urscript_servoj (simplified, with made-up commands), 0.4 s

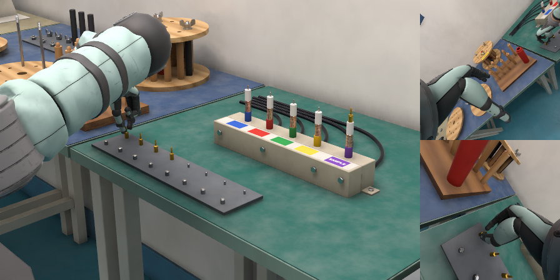R joints 118 12 -96 70 -125 66 -123, 562 169 33, 0 0 -100, 94 34 0, 2, tips 13 29 104, 14 50 104, 5 37 61. L joints -14 93 75 107 140 -122 61, 373 466 290, 0 0 -100, -100 0 0, 81, tips 13 10 103, 18 -89 104, 3 -90 105. Torso joints 164. Base. Camera -185 -946 544, 61 70 -38, 75 -66 -2
right: servoj([2.0569, 0.2148, -1.6817, 1.2296, -2.1900, 1.1495, -2.1452])
right: rq_move(250)
right: set_thumb([0.013, 0.029, 0.104])
right: set_index([0.014, 0.050, 0.104])
right: set_middle([0.005, 0.037, 0.061])
left: servoj([-0.2443, 1.6278, 1.3012, 1.8654, 2.4470, -2.1377, 1.0639])
left: rq_move(0)
left: set_thumb([0.013, 0.010, 0.103])
left: set_index([0.018, -0.089, 0.104])
left: set_middle([0.003, -0.090, 0.105])
set_torso([0.164])
set_base([0.000, 0.000, 0.0000])

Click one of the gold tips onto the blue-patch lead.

right: servoj([2.0543, 0.2143, -1.6839, 1.2324, -2.1944, 1.1470, -2.1390])
right: rq_move(238)
right: set_index([0.013, 0.050, 0.106])
right: set_middle([0.005, 0.037, 0.063])
set_base([0.000, 0.000, 0.0004])
